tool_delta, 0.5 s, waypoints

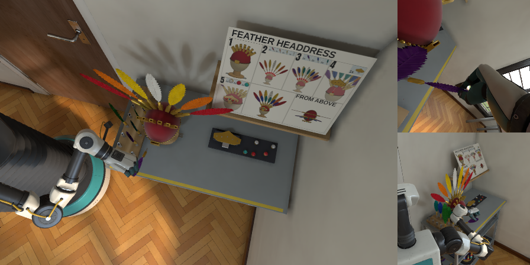R -240 1008 137, 19 89 -41, 94 -28 -18, 0, tips 15 37 124, 17 50 125, 6 45 63, -10 42 56, -22 42 51. Base. Camera 1171, 1 96 28, 100 -1 0

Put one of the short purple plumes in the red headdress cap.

R501466417460477450501t501512496i502488496m500500500r500500501l500500500 B500500500
